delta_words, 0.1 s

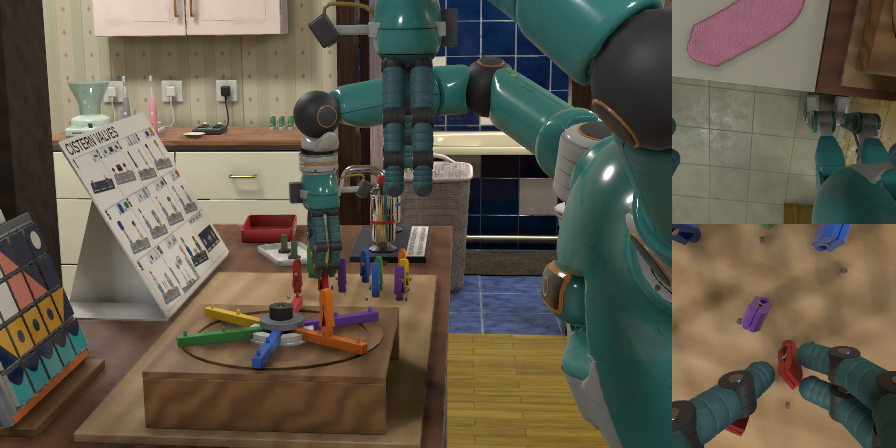R -29 404 1622, 1 100 1, 26 0 -96, 14, tips 0 -14 146, 12 16 147, -12 17 146. L 60 142 925, 0 100 0, 5 0 100, 126, tips 0 75 145, 12 -74 147, -12 -74 147. Base. Camera 466, 0 20 98, 100 2 0

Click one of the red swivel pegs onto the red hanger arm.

R right 0 close 10t500506500i500494500m500495500
